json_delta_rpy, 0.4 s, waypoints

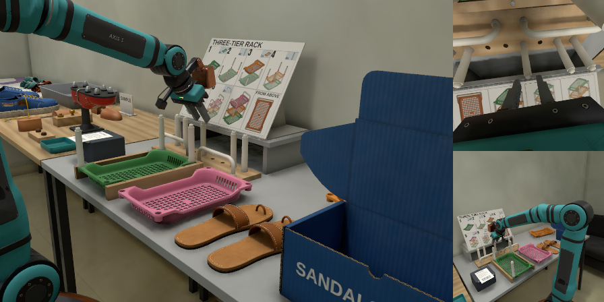R 608 229 920, 55 23 -80, -39 92 0, 32. Base. Camera 91 -925 1195, 44 85 -29, 89 -46 1

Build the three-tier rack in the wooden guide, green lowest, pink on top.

{"arm": {"position": {"x": 9.3, "y": 3.9, "z": -42.0}}, "base": {"forward": 0.0, "left": 0.1, "turn_left": 0.0}}
